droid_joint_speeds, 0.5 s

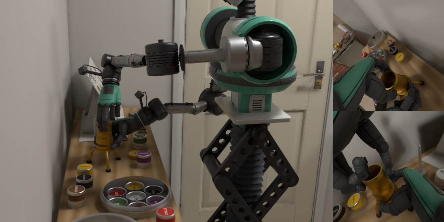R joints 1 13 -38 110 -28 -52 113, 477 -1 73, 53 63 -57, 75 -66 -5, 59, tips 15 10 124, 24 82 125, 6 87 125, -10 43 56, -22 41 51. L joints 88 1 -101 70 72 -111 150, 478 4 145, 0 0 -100, -14 -99 0, 47, tips 15 -15 124, 24 -77 126, 6 -77 125, -10 -40 66, -22 -39 59. Torso joints 365. Base. Camera 461 1424 633, -13 -95 -30, -99 13 2

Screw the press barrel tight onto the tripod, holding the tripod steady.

[0.00, 0.00, 0.00, 0.00, 0.00, 0.00, 0.00, 0.54, 0.000, 0.000, 0.000, 0.000, 0.000, 0.000, 0.000, 0.000, 0.000, 0.000, 0.000, 0.000, 0.000, 0.000, 0.000, 0.04, 0.03, -0.04, 0.10, -0.02, 0.06, -0.11, 0.70, 0.003, -0.029, -0.006, -0.002, 0.016, -0.004, 0.000, 0.016, -0.005, 0.000, 0.000, -0.006, 0.001, 0.000, -0.006, 0.000, 0.000, 0.000, 0.000]
